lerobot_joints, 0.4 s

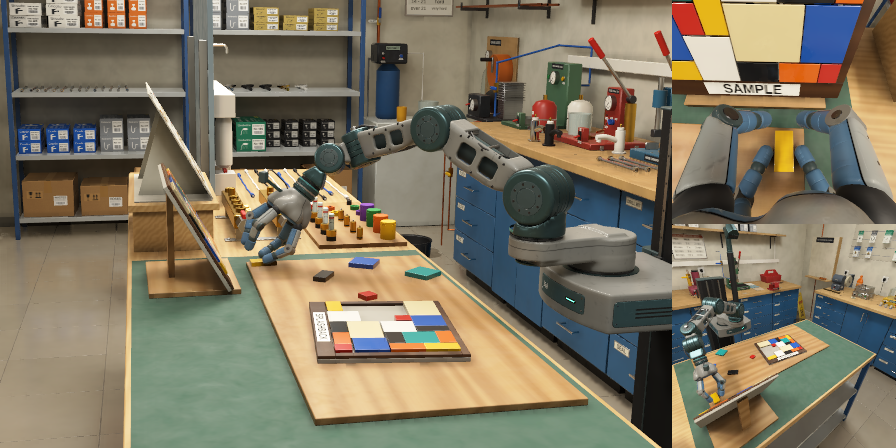R joints -8 60 57 60 -36 31 111, 736 -337 52, 64 1 -77, -54 -71 -45, 51, tips 0 -35 157, 35 0 158, 0 35 157, -35 0 157. Torso joints 576. Base. Camera 1061 1698 563, -24 -95 -22, -97 24 1
{"j1.pos": -8.5, "j2.pos": 60.1, "j3.pos": 56.5, "j4.pos": 60.1, "j5.pos": -36.1, "j6.pos": 30.5, "j7.pos": 110.8, "grip.pos": 32, "thumb_x.pos": 0.0, "thumb_y.pos": -35.3, "thumb_z.pos": 157.2, "index_x.pos": 35.3, "index_y.pos": 0.0, "index_z.pos": 157.5, "middle_x.pos": 0.0, "middle_y.pos": 35.1, "middle_z.pos": 157.4, "ring_x.pos": -35.4, "ring_y.pos": 0.0, "ring_z.pos": 157.3, "t1.pos": 576.2, "forward.pos": 0.0, "left.pos": 0.0, "turn_left.pos": 0.0}

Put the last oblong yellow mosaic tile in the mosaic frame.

{"j1.pos": -8.4, "j2.pos": 59.8, "j3.pos": 57.9, "j4.pos": 60.1, "j5.pos": -35.5, "j6.pos": 29.4, "j7.pos": 109.9, "grip.pos": 27, "thumb_x.pos": 0.0, "thumb_y.pos": -31.3, "thumb_z.pos": 157.2, "index_x.pos": 30.3, "index_y.pos": 0.0, "index_z.pos": 157.5, "middle_x.pos": 0.0, "middle_y.pos": 30.1, "middle_z.pos": 157.4, "ring_x.pos": -30.4, "ring_y.pos": 0.0, "ring_z.pos": 157.3, "t1.pos": 576.2, "forward.pos": 0.0, "left.pos": 0.0, "turn_left.pos": 0.0}
